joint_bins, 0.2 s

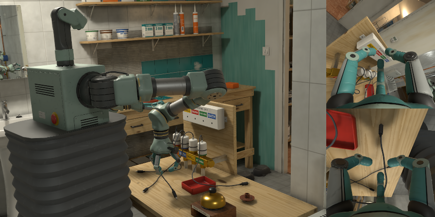R joints 92 33 -128 133 -136 74 120, 327 -157 91, 0 0 -100, -82 58 0, 37, tips 0 -29 133, 22 13 132, -22 13 132. L joints 72 53 -98 124 -24 -48 -59, 568 106 322, 83 -56 0, 0 0 100, 25, tips 0 21 147, 18 -11 146, -18 -10 147. Torso joints 448. Base. Camera -637 -1254 662, 65 73 -20, 74 -67 -6

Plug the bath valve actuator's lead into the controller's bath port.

129 143 123 134 121 127 65 55 128 130 128 127 127 128 129 127 128 128 128 128 128 128 128 128 46 128 128 128 128 128 128 128 128 128 129 128 128 128
